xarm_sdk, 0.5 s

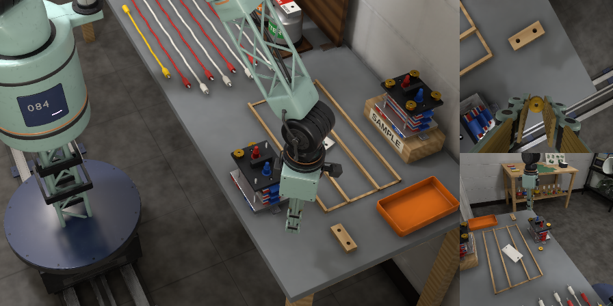R 771 429 111, -3 -1 -100, 78 -63 -2, 24. Base. Camera 1538 -120 1428, -59 29 -75, 45 89 -1
arm.set_servo_cartesian([770.9, 428.6, 111.4, -179.1, 1.3, 51.3])
arm.set_gripper_position(116)
base.move(0.0, 0.0, 0.0)

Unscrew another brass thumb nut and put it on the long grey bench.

arm.set_servo_cartesian([779.5, 430.0, 30.7, -180.0, 0.0, 30.5])
arm.set_gripper_position(74)
base.move(-0.1, 0.1, 0.0)
